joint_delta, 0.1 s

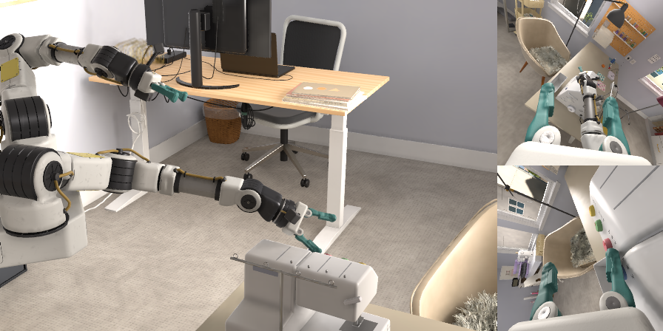R joints -52 109 -86 76 -71 -19 -133, 692 -179 279, 80 -38 -46, -60 -45 -66, 72. L joints 98 70 119 146 86 -28 59, 420 102 563, 77 -51 -38, -44 -86 26, 72. Torso joints 809. Camera 87 -1497 1027, 28 88 -37, 95 -31 -1

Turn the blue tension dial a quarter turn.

R497499501501496500504500 L500500499500500500499500
